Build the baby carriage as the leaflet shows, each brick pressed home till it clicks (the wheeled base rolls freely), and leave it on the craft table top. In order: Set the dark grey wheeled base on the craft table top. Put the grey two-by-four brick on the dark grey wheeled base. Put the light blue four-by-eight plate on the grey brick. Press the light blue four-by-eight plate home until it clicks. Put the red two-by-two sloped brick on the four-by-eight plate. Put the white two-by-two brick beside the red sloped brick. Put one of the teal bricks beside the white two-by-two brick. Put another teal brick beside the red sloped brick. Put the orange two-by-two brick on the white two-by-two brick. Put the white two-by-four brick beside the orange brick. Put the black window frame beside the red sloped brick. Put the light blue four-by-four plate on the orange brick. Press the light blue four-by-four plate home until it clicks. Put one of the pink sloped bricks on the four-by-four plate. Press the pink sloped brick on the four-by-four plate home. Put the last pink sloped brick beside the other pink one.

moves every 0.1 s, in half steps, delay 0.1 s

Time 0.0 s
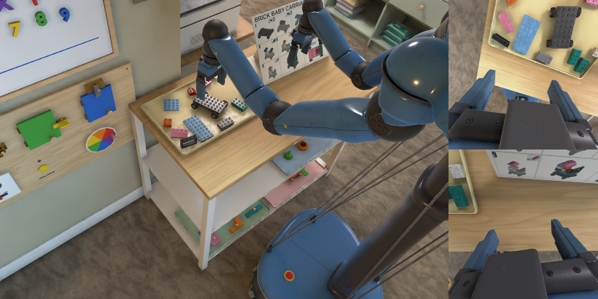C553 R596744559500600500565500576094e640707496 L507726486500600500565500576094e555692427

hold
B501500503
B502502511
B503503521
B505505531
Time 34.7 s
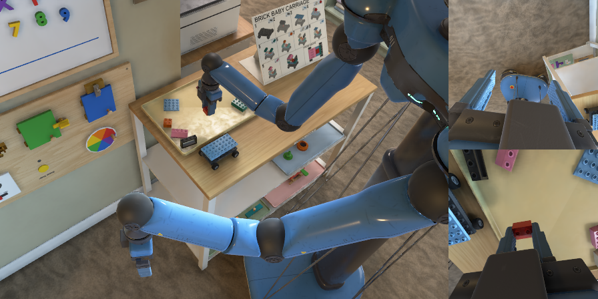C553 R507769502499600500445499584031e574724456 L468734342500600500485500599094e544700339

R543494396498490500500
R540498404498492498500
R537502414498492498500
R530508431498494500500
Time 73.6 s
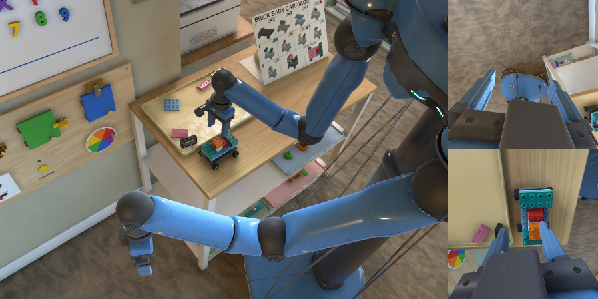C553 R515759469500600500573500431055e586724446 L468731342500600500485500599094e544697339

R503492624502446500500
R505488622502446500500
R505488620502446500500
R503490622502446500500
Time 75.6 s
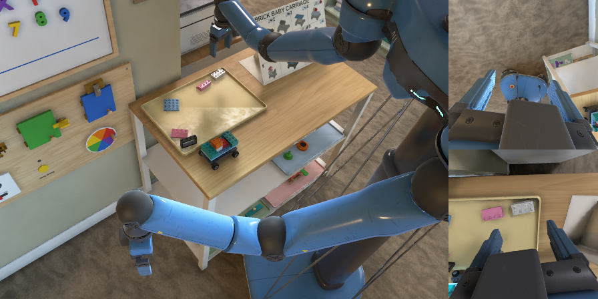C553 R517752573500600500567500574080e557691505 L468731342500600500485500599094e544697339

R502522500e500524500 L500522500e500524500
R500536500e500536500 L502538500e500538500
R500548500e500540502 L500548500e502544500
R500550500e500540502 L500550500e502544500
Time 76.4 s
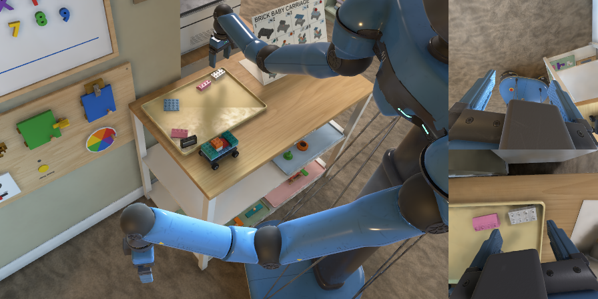C553 R517768574500600500567500574080e557704505 L468746342500600500485500599094e545711339

R500538500e500538500 L500538500e500538500
R500536500e500538500 L500536500e500538500
R500526500e500540500 L500524500e496536500
Re500526500 L500510500e496522500
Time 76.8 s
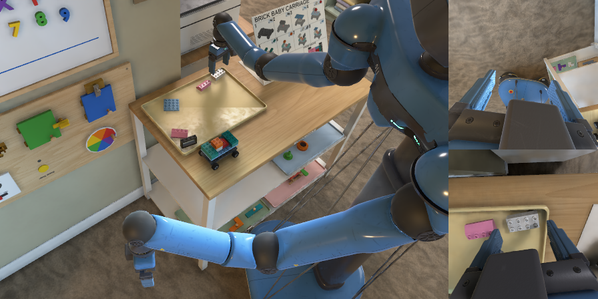C553 R517776574500600500567500574080e557713505 L468755342500600500485500599094e545720339

hold
hold
hold
hold
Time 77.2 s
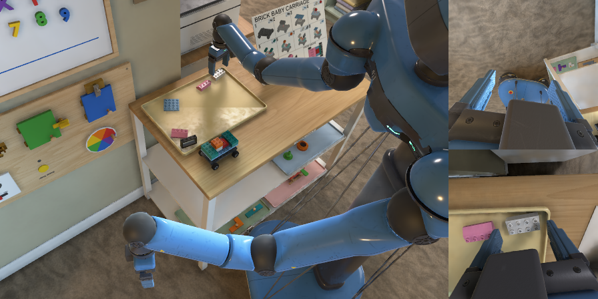C553 R517777574500600500567500574080e557716505 L468756342500600500485500599094e544722339

R500516500
R500530500
R502528500
R502518500
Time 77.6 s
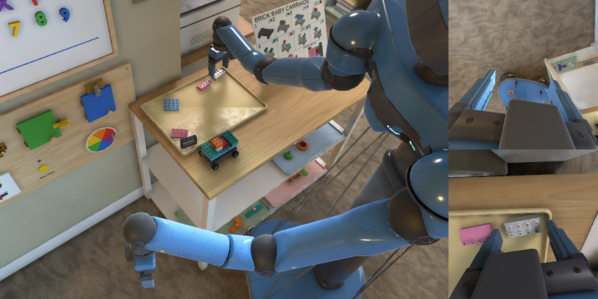C553 R517781573500600500567500574080e557716505 L468756342500600500485500599094e544722339

hold
hold
R500500500500500500460
R500500500500500500460
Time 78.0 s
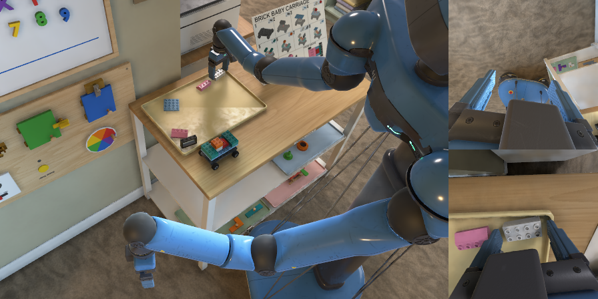C553 R517783573500600500567500574080e557716505 L468756342500600500485500599094e544722339

R500500500500500500460
hold
hold
R500498500500500500460
R500498500500500500490
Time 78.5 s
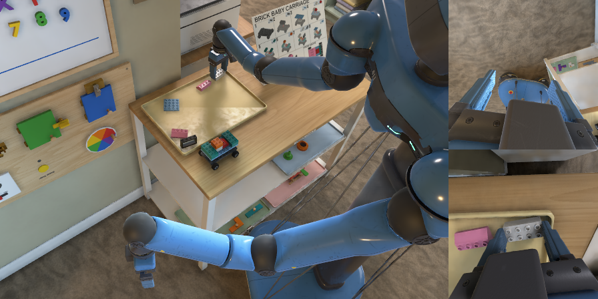C553 R517783573500600500567500574063e557715505 L468756342500600500485500599094e544722339

R500494500500500500490
R500490500500500500490
R500492500
hold
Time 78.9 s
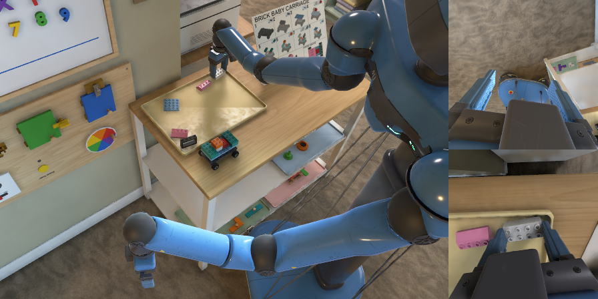C553 R517782574500600500567500574063e557716505 L468756342500600500485500599094e544722339

hold
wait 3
R500494500 L500496498
R500484500e502486500 L500486498e500486500
R500472498e502470500 L500470500e502470500
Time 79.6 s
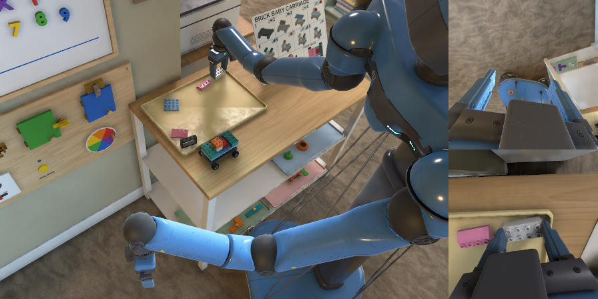C553 R517782574500600500567500574063e557715505 L468756342500600500485500599094e544722339

R502460500e502460500 L502458500e500460500
R502450500e502460500 L502450500e498458500
R502450500e502462500 L502450500e498458500
R500458498e500462500 L500456500e500460500
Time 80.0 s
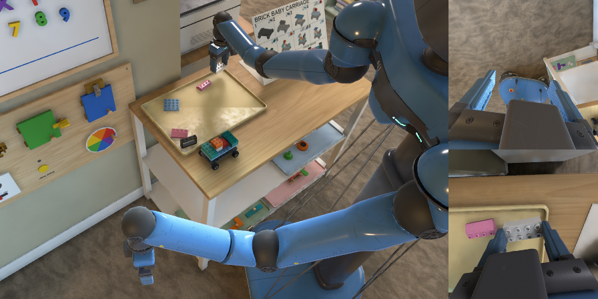C553 R517773574500600500567500574063e557708505 L468747342500600500485500599094e544714339

R500462498e500460500 L500462500e500460500
R500458500e500458500 L500460500e500458500
R500456500e500458500 L500458500e500458500
R500458500e500460500 L500458500e500460500
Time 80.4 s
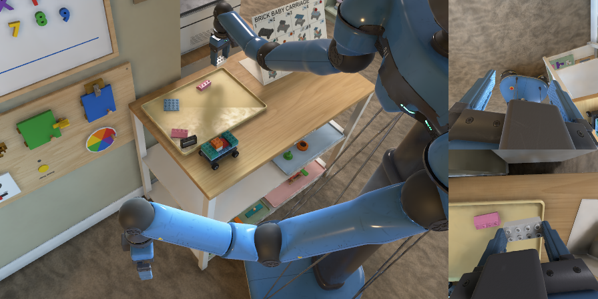C553 R517764573501600500567500574063e557699505 L468738342500600500485500599094e544705339

R500462500e500460500 L500462500e500462500
R500464500e500460500 L500464500e502462500
R500466500e500460500 L500468500e502462500
R500476500e500464502 L502478500e504468500
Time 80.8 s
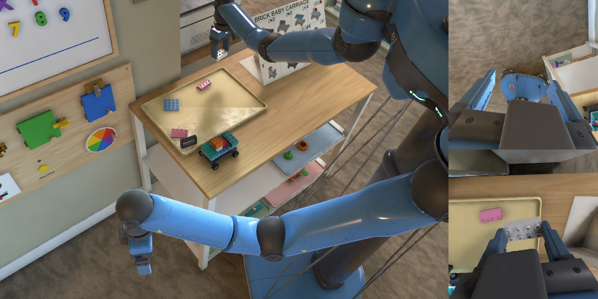C553 R517755573500600500567500574063e557690505 L468729342500600500485500599094e544696339

L502490500
hold
hold
hold
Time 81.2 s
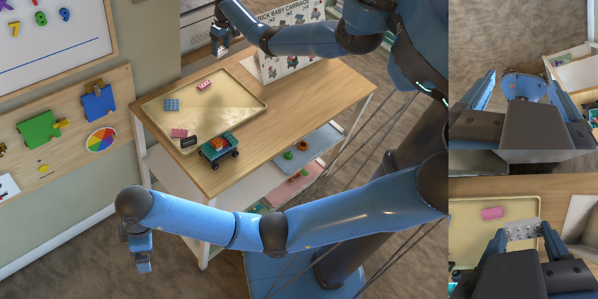C553 R517752573500600500567500574063e557685505 L468726342500600500485500599094e544692339

hold
R499500466500488500500
R496500430500474500500
R495504402500466500500
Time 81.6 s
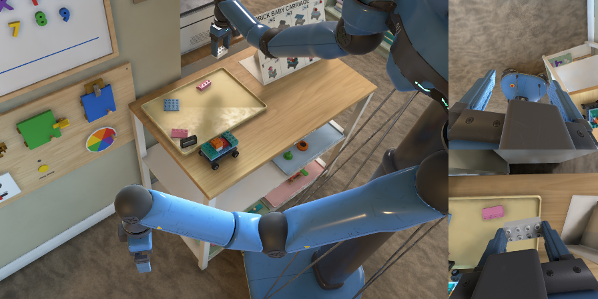C553 R516752571500600500565500576063e558688502 L468726342500600500485500599094e544692339

R492504386498462500500
R491506378498460500500
R491506378498460500500
R491506380498458500500
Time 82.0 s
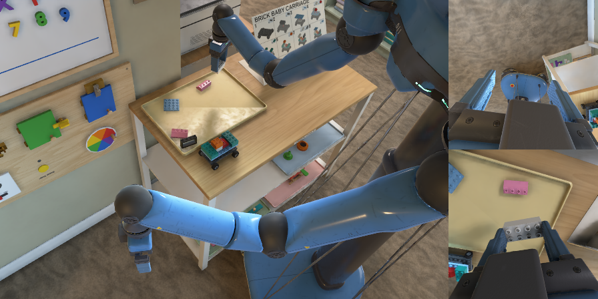C553 R515753547500600501541500591063e563704484 L468726342500600500485500599094e544692339

R491506380498458500500
R491506378500458498500
R491506378500458498500
R493506378498458500500
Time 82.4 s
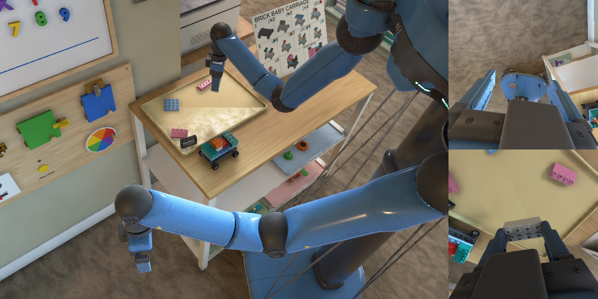C553 R513754525500600500515500599063e569713467 L468726342500600500485500599094e544692339

R493504378498460500500
R491504380498460500500
R491506380498458500500
R491506380498458500500
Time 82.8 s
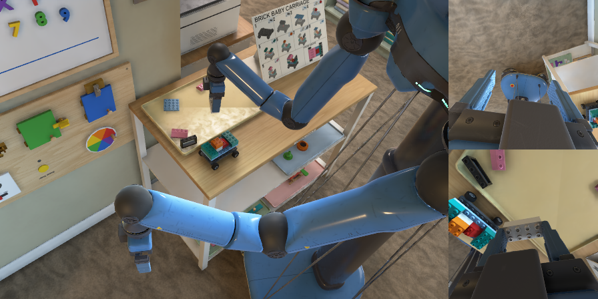C553 R511755495500600501480499598063e577718454 L468726342500600500485500599094e544692339

R491506380498458500500
R492506386498462500500
R493504398498466500500
R495502418498472500500
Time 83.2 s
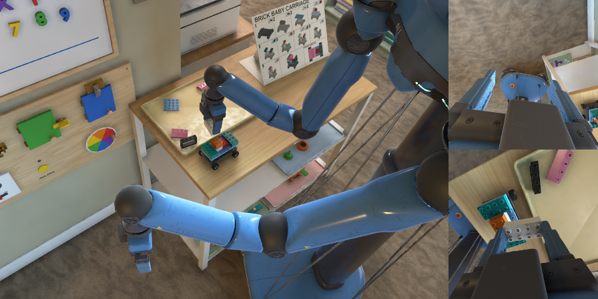C553 R510756469500600501451499587063e583719447 L468726342500600500485500599094e544692339

R496502438498478500500
R497502466498488500500
R499500490500496500500
hold
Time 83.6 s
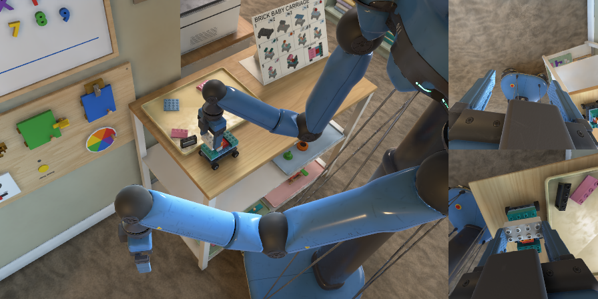C553 R509757456500600500438500578063e585719445 L468726342500600500485500599094e544692339

hold
R502508500
R502516500500498500500
R500518500
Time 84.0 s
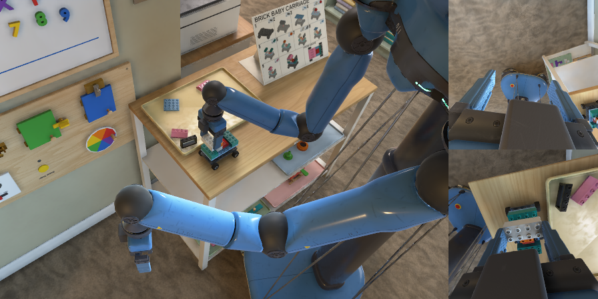C553 R509758455500600500437500578063e585719445 L468726342500600500485500599094e544692339

R500518500
R502518500
R502518502
R502514502
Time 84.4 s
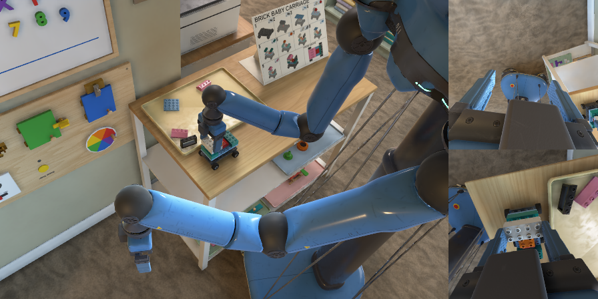C553 R509762456500600500437500577063e586720444 L468726342500600500485500599094e544692339

R502508500
hold
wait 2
R500500500500502500500
R500502500
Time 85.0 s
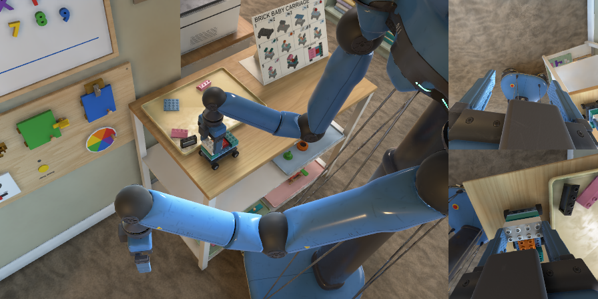C553 R509764456500600500437500577063e587720444 L468726342500600500485500599094e544692339

R500502500
R500504500
R500508500498500500500
R502510500
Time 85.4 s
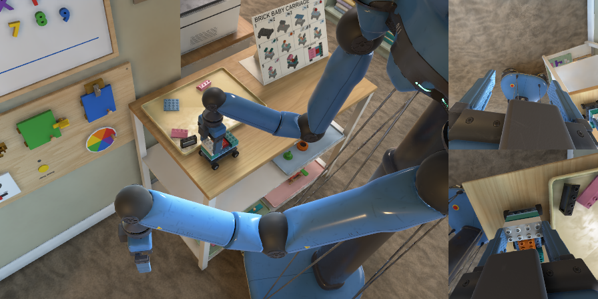C553 R509765456500600500437500578063e587720444 L468726342500600500485500599094e544692339

R502514502
R502520502500500498500
R502522500
R502524500
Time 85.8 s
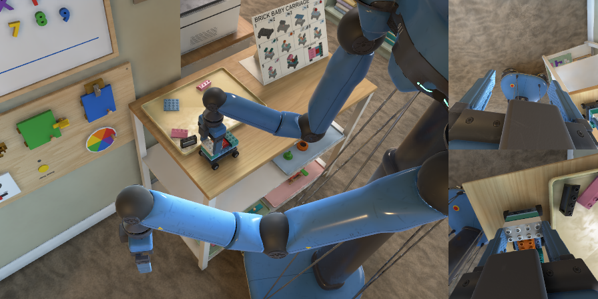C553 R509765456499600500437500578063e587719444 L469726342500600500485500599094e544692339

hold
hold
hold
R502510502
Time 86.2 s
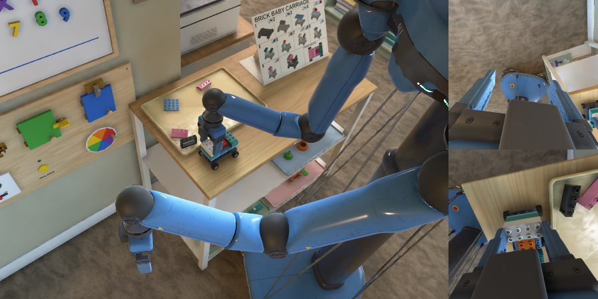C553 R509765455500600500437500578063e587720444 L469726342500600500485500599094e544692339

R502502502500500498513
R502500502
hold
hold
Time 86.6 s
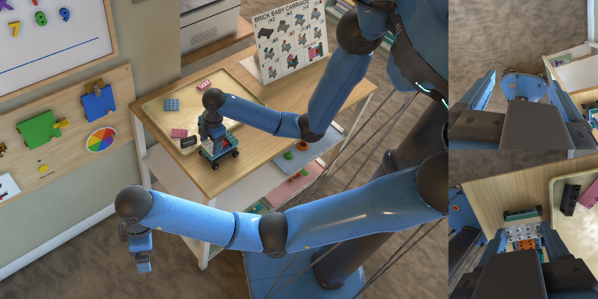C553 R509765456500600500437500578063e587720444 L468726342500600500485500599094e544692339

hold
hold
R500494500
R498470502
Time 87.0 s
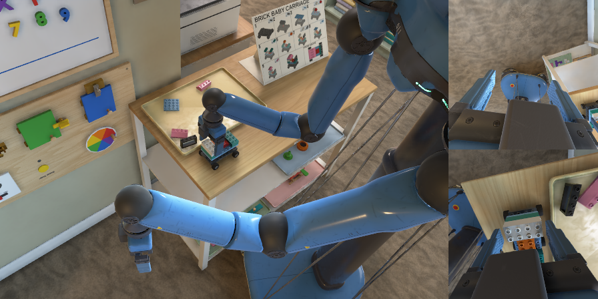C553 R509766456500600500437500578076e587720444 L468726342500600500485500599094e544692339

R491446507500502500460
R464450529500510500460
R439468554500518500460
R427500563500520500461
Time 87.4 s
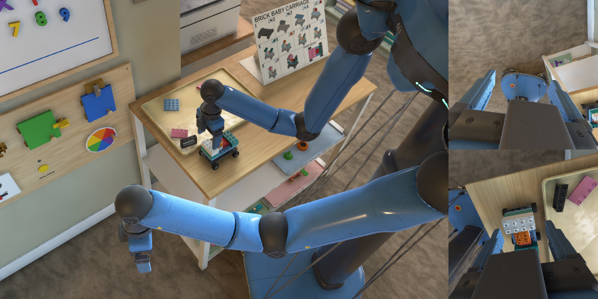C553 R506757459500600500440500580068e582719446 L469726342500600500485500599094e544692339

R429530563500520500500
R448556547500514500500
R470570527500508502500
R487564511502504502500
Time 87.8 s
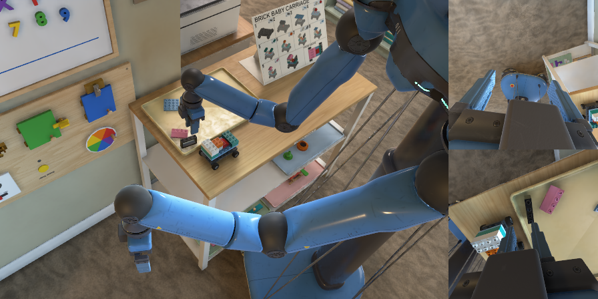C553 R491762471501600499452501588029e567716451 L468726342500600500485500599094e544692339

R496550504502502502500
R500528500
R502510500
R500502500500500500500
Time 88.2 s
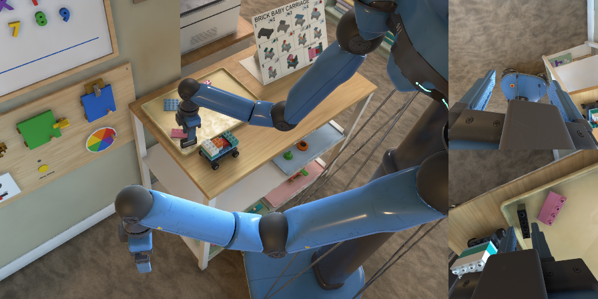C553 R489773473500600500454500589029e566715451 L468726342500600500485500599094e544692339

hold
hold
R500514500
R500530500
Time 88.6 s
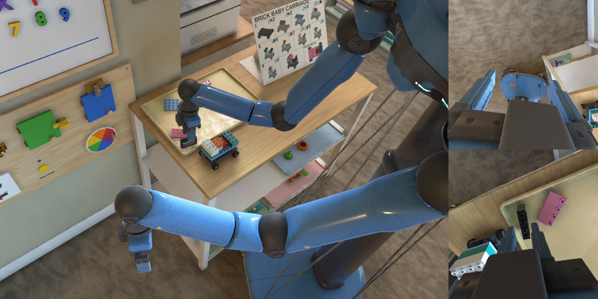C553 R489773473500600500454500589029e566715451 L468726342500600500485500599094e544692339

R500534500
R500530500
R500524500
R502518500500500500471
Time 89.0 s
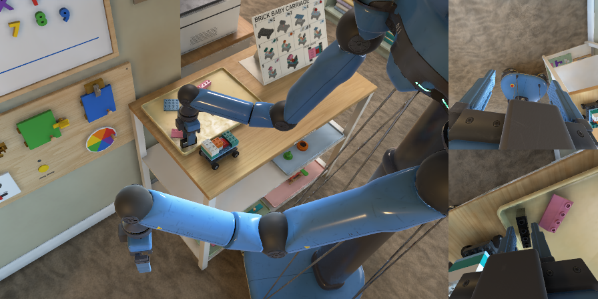C553 R489780473500600500454500589029e566715451 L468726342500600500485500599094e544692339

hold
R502502500
R500500500
hold
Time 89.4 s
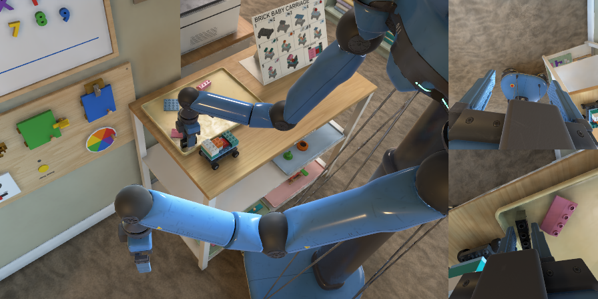C553 R489783473500600500454500589029e566715451 L468726342500600500485500599094e544692339

hold
R500494500
R500466500
R504434502500504500500
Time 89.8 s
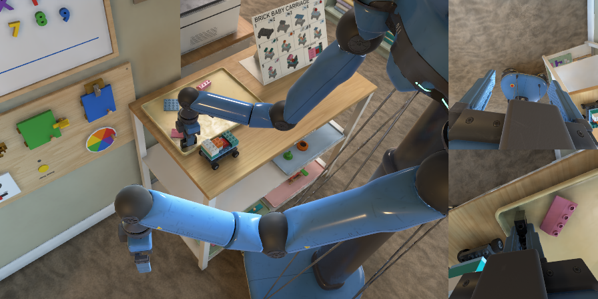C553 R489783473500600500454500589015e565715451 L468726342500600500485500599094e544692339

R523416510500522500500
R546414520500542500500
R568434524500564500500
R586460522500582498500
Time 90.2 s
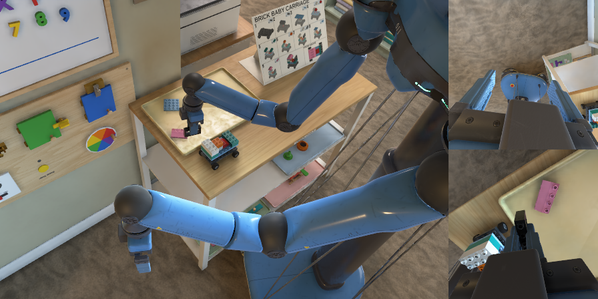C553 R492768475500600500464500593015e570717451 L468726342500600500485500599094e544692339

R593480512500590498500
R592490500500592498500
R591496484500590498500
R584502474500584500500
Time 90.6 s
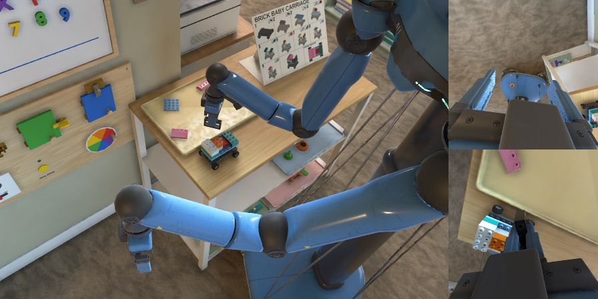C553 R513760478500600500533500594015e585719447 L468726342500600500485500599094e544692339

R568508472500566500500
R548512474500548500500
R525510486500526498500
R508504495
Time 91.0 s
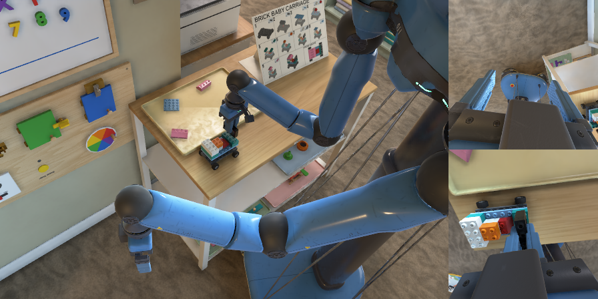C553 R527761473499600500573500568015e600719440 L468726342500600500485500599094e544692339

hold
R500500500
hold
R502504500500502502500
